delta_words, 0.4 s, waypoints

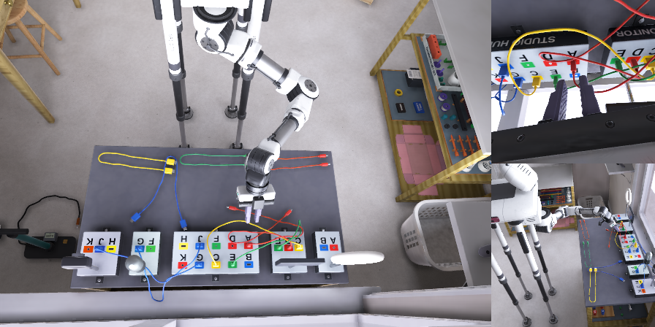R 130 1053 255, -1 83 -55, 99 10 13, 19. Base. Camera 1980, 9 92 39, 99 -10 0

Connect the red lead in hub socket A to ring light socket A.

R down 15 away 30 tipaway 19 ccw 14 tipleft 14 open 10
